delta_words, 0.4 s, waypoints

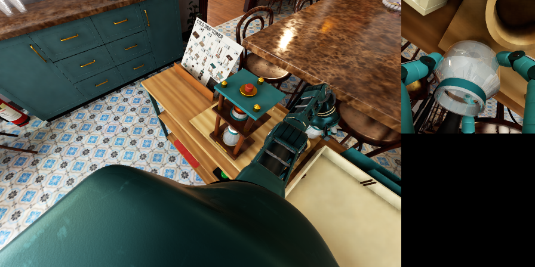R 541 592 389, 30 94 15, -72 11 69, 80, tips 0 -47 152, 44 25 152, -41 23 152. Base. Head 38 59. Camera 670, 0 85 52, 100 0 0

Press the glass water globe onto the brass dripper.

R left 54 up 123 away 3 ccw 26 close 14t500529492i461478485m537479485 B500500500
